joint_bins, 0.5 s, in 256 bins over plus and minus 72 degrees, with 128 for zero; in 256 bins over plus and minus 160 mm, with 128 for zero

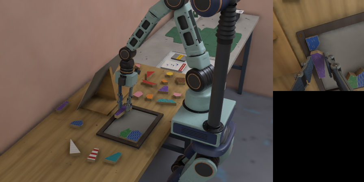R joints 20 20 25 130 2 31 -87, 392 65 57, 1 17 -99, -100 1 0, 32. Torso joints 368. Base. Camera -345 1352 1086, 39 -75 -54, -89 -46 -1

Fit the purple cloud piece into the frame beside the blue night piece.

127 133 126 128 126 124 129 50 128 128 128 128
